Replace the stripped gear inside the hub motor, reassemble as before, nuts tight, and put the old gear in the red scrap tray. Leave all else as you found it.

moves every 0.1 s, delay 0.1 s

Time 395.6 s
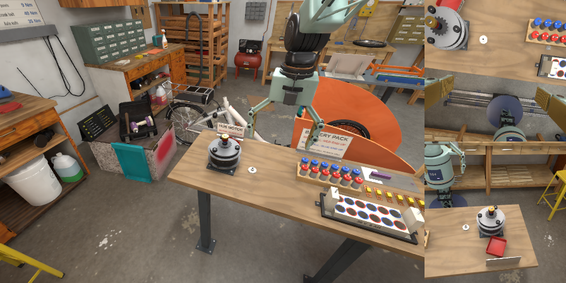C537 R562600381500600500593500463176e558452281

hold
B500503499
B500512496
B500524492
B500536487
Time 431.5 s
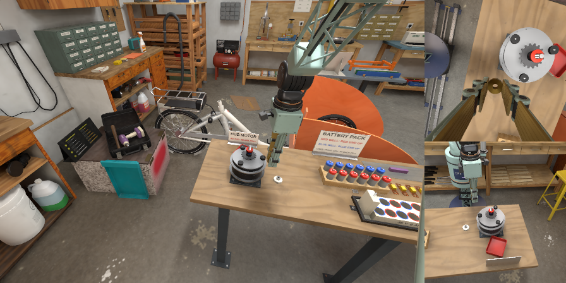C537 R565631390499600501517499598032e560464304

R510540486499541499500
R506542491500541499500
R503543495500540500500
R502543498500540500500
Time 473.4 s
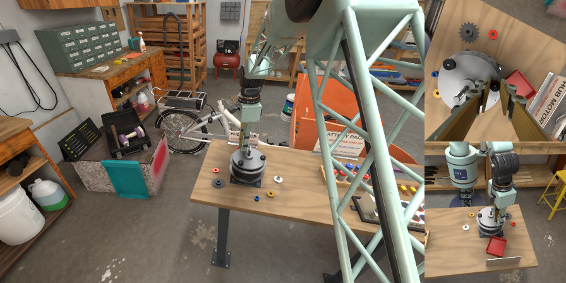C537 R542644432500600500484500599023e548491336

R500500500500460500500
R501500500500460500500
R500500500500459500500
R500500500500459500500
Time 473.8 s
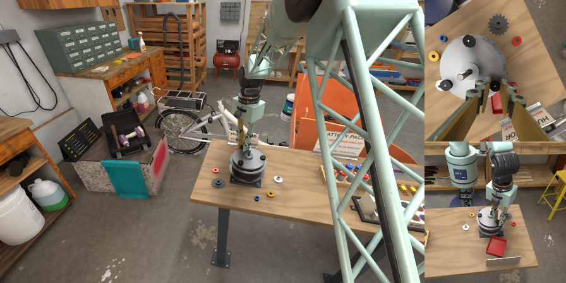C537 R542644432500600500430500571023e548491336

R500500500500460500500
R500500500500465500500
R500500500500480500500
hold
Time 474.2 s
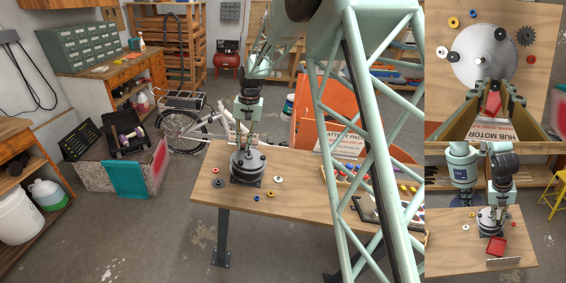C537 R541644432500600500402500521023e548491336

hold
R500500500500500500512
hold
hold
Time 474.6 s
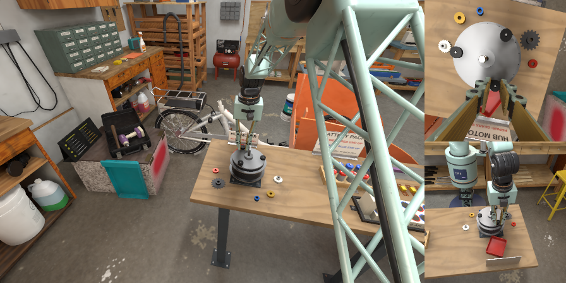C537 R541644432500600500401500515023e548491336

hold
R500499500500501500500
R500500500500512500500
R500500500500528500500
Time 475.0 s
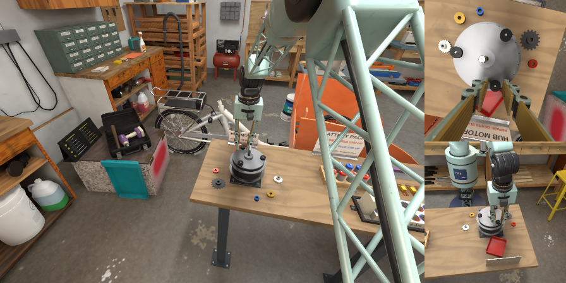C537 R541644432500600500401500516035e548491335

R500500500500538500500
R500500500500541500500
R500500500500541500500
R500500500500541500500
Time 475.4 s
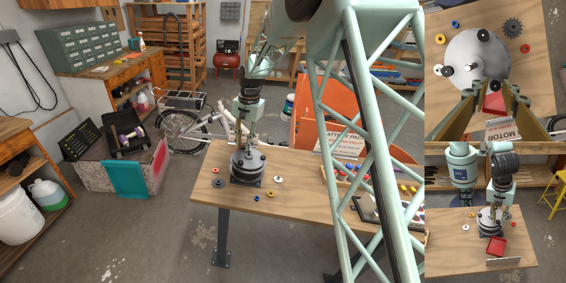C537 R541644432500600500421500561035e548491335

R500500500500540500500
R500500500500540500500
R500500500500540500500
R500500500500541500500
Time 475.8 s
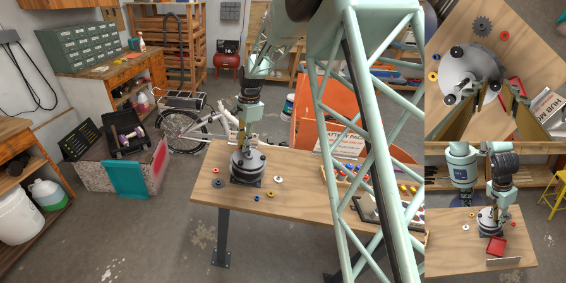C537 R542644432500600500471500596035e548491335

R500500500500541500500
R500500500500540500500
R500500500500540500500
R500500500500540500500
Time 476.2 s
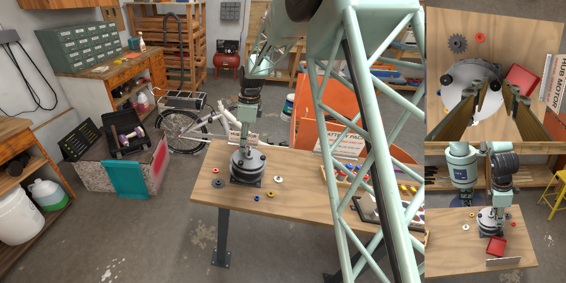C537 R542644431500600500531500595035e548491335

R500500500500540500500
R500500500500540500500
R500500500500541500500
R500500500500541500500
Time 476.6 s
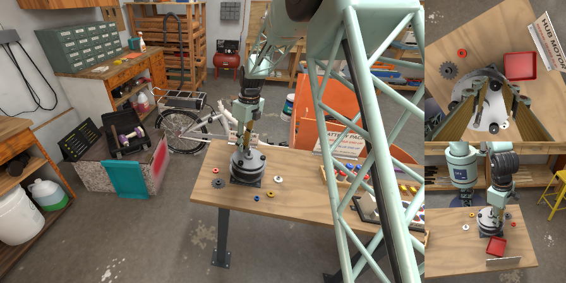C537 R542644432500600500580500560035e548491335

R500500500500540500500
R500500500500540500500
R500500500500540500500
R500500500500540500500
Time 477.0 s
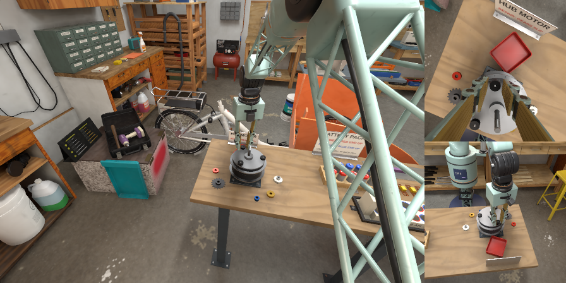C537 R542644431500600500600500502035e548491335

R500500500500540500500
R500500500500540500500
R500500500500540500500
R500500500500541500500
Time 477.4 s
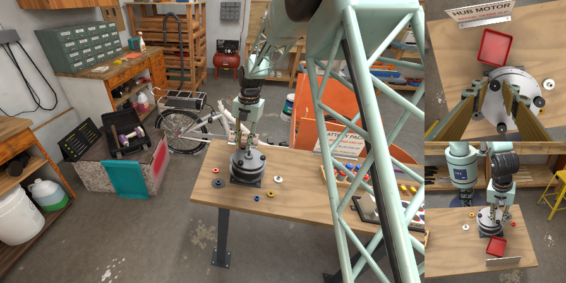C537 R542644431500600500579500439035e548491335

R500500500500541500500
R500500500500540500500
R500500500500540501500
R500500500500540501500
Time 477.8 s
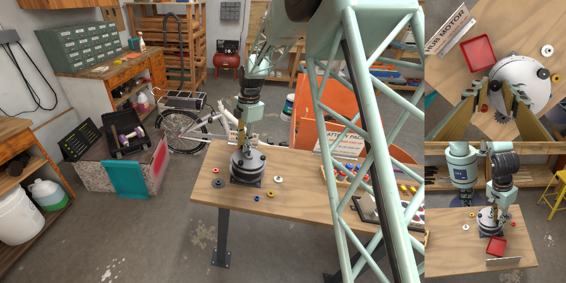C537 R542644431500600500536500407035e548491336

R500499500500538500500
R500500501500525500500
R500500500500509500500
R500500500
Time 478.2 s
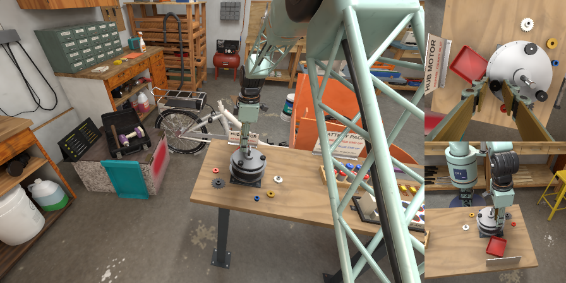C537 R542644432500600500485500401035e548491336

R499500500500499500465
hold
hold
hold
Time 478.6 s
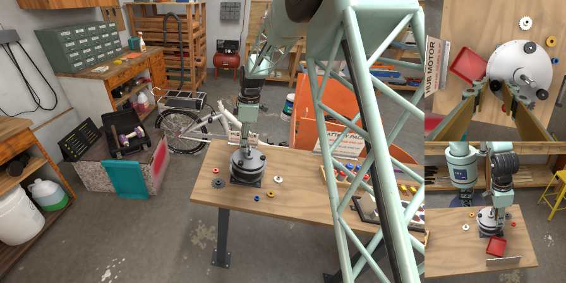C537 R541644432500600500485500401027e548491336

hold
hold
R500499500500498500500
R500499500500485500500
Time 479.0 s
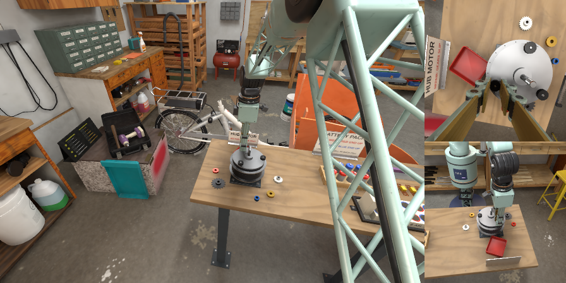C537 R541644432500600500485500401023e548491336

R500499500500469500500
R500499500500461500500
R500499500500460500500
R500499500500460500500
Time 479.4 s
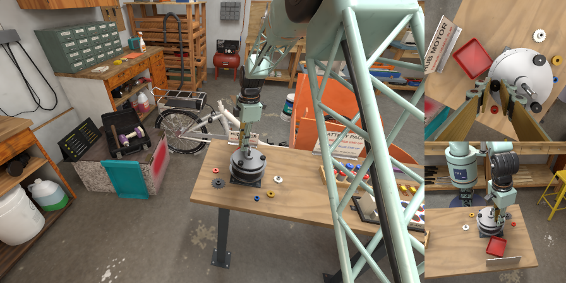C537 R541644432500600500523500403023e548491336

R500499500500460500500
R500499500500460500500
R500499500500459500500
R500499500500459500500
